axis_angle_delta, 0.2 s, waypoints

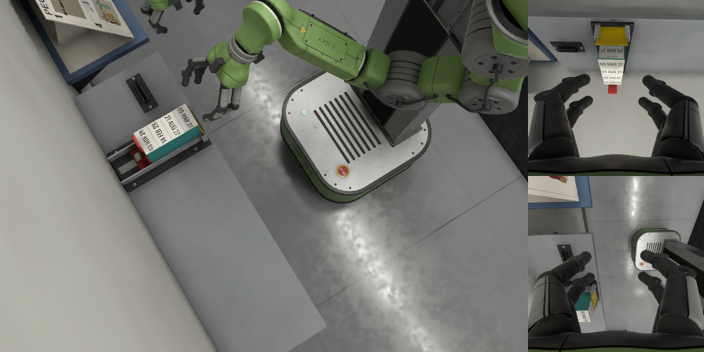R 446 -297 166, -3 0 -100, -100 0 3, 69, tips 18 -43 147, 18 43 147, -18 43 147, -18 -43 147. L 498 -80 198, 64 0 -77, 1 100 1, 73, tips 19 45 146, 18 -44 146, -18 -44 146, -18 45 146. Base. Camera 603 334 1343, -11 -17 -98, -85 52 0

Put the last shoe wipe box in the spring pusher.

done
